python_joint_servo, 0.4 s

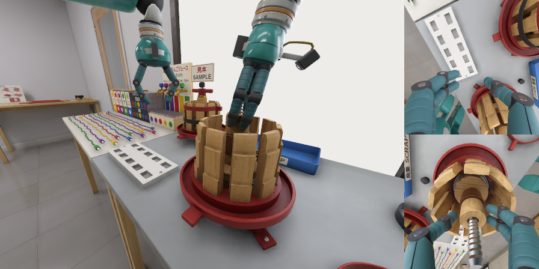R joints 101 24 -68 74 99 -85 -119, 465 97 196, -6 22 -97, -98 -18 2, 51, tips 0 -34 145, 12 34 146, -12 34 147. L joints 94 76 -75 87 -79 92 -7, 502 347 219, 0 1 -100, 77 -63 -1, 44, tips 0 31 145, 12 -30 147, -12 -31 146. Torso joints 479. Base. Head 27 20. Camera 191 42 254, 84 43 -34, 45 -89 0
right.servo_j([1.755, 0.419, -1.188, 1.298, 1.725, -1.480, -2.077])
right.gripper.move(0.051)
right.move_thumb(0.000, -0.034, 0.145)
right.move_index(0.012, 0.034, 0.146)
right.move_middle(-0.012, 0.034, 0.147)
left.servo_j([1.639, 1.328, -1.307, 1.525, -1.373, 1.611, -0.126])
left.gripper.move(0.044)
left.move_thumb(0.000, 0.031, 0.145)
left.move_index(0.012, -0.030, 0.147)
left.move_middle(-0.012, -0.031, 0.146)
torso.move(0.479)
base.move(0.000, 0.000, 0.000)
head.move(0.470, 0.346)

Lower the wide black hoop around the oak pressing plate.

right.servo_j([1.769, 0.432, -1.174, 1.299, 1.739, -1.502, -2.079])
right.gripper.move(0.054)
right.move_thumb(0.000, -0.036, 0.145)
right.move_index(0.012, 0.035, 0.146)
right.move_middle(-0.012, 0.035, 0.147)
left.gripper.move(0.045)
left.move_index(0.012, -0.030, 0.146)
